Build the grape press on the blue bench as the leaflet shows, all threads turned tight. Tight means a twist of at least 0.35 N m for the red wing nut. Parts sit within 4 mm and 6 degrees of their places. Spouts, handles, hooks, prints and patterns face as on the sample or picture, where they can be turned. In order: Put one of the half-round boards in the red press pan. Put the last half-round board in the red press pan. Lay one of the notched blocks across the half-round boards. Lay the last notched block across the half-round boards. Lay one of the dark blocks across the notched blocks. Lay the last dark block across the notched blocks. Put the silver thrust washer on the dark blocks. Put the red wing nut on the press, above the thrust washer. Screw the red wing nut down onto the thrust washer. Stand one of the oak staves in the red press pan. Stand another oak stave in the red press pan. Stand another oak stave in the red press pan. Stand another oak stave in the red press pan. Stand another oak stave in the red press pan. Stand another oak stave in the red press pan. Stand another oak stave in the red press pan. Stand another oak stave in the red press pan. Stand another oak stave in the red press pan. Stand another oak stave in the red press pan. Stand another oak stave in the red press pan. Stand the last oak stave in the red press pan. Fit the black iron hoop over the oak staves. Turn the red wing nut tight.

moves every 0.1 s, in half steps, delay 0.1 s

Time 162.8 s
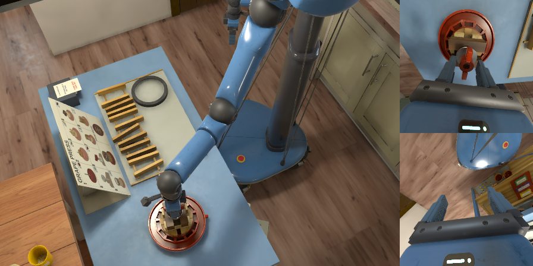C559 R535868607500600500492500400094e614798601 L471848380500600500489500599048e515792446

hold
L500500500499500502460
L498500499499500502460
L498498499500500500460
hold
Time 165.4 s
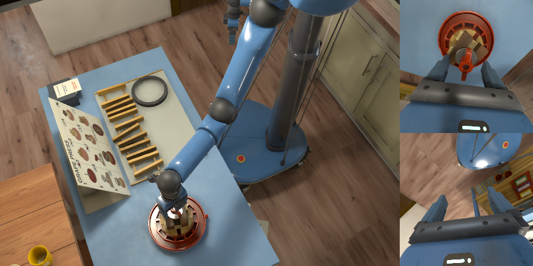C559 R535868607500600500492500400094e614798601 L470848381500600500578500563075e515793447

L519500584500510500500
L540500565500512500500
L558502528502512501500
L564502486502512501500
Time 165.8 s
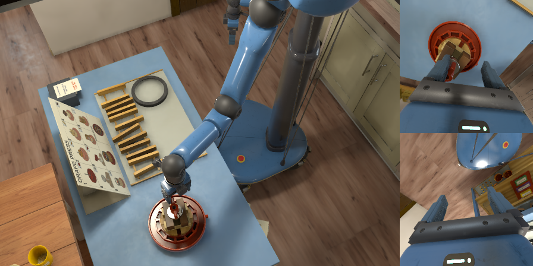C559 R535868607500600500492500400094e614798601 L475848394500600500581500558075e521803458

L560502454501514498500
L545502431501514498500
L525502424500512500500
L497500432498512499500
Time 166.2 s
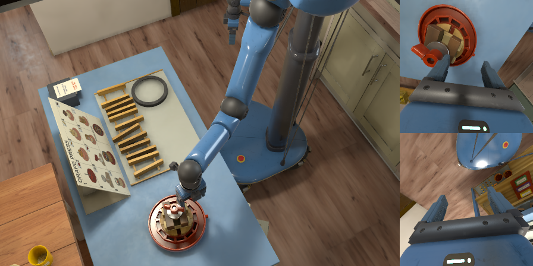C559 R535868607500600500492500400094e614798601 L487849387500600501587500550075e526802455

L471500447498512499500
L450498469499512502500
L441498490499512502500
L443498518500512500500
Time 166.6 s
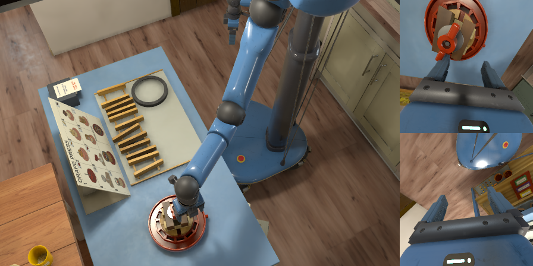C559 R535868607500600500492500400094e614798601 L482849375500600501591500541074e521794445

L453500547500512500500
L472502565499512502500
L492500572499512502500
L519500561500512500500
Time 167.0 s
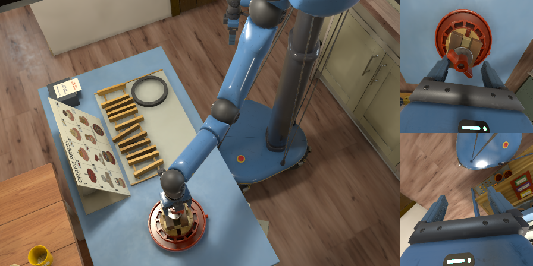C559 R535868607500600500492500400094e614798601 L473849383500600500594500533075e517796449

L545500540500512500500
L558502515502512501500
L560502490503514500500
L553502458501512498500
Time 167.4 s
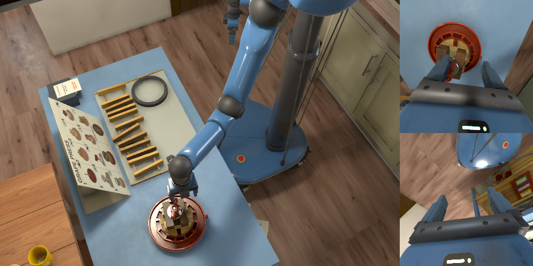C559 R535868607500600500492500400094e614798601 L480849392499600500597501524075e524803458

L540502434500512500500
L516502422500512500500
L496500421498512499500
L472500437498512499500
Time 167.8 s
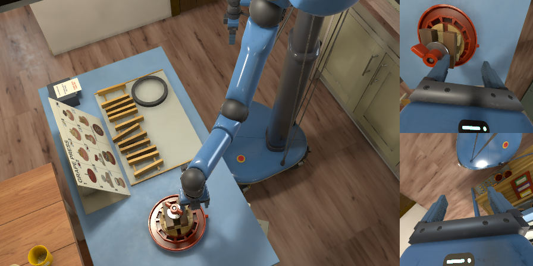C559 R535868607500600500492500400094e614798601 L488850380499600501599501514075e525799450

L453500460500512500500
L441498487500512500500
L441498511497512500500
L455498541499512502500
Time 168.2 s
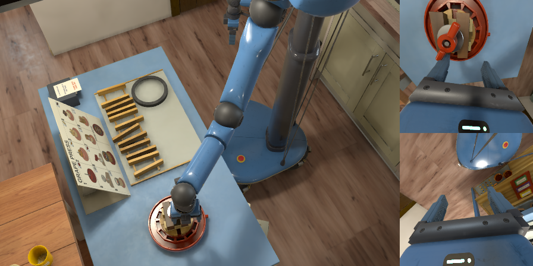C559 R535868607500600500492500400094e614798601 L480850370500600501600500505074e518789440

L474500562499512502500
L498500571500512500500
L520502569500512500500
L541502548500512500500
